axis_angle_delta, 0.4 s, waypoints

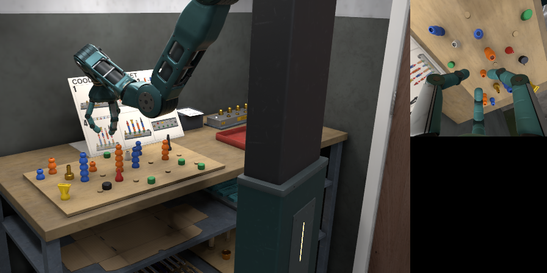R 523 -35 149, 0 0 -100, -26 96 0, 40, tips 0 -29 152, 24 14 152, -24 14 152. Base. Camera -504 819 548, 57 -76 -31, -80 -60 2

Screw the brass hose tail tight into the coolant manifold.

position: 2.6 12.2 -0.7; rotation: 0.07 -0.05 -1.00 2.5; gripper: 4.1; thumb: 0.0 0.0 0.0; index: 0.0 0.0 0.0; middle: 0.0 0.0 0.0
base: 0.0 0.0 0.0
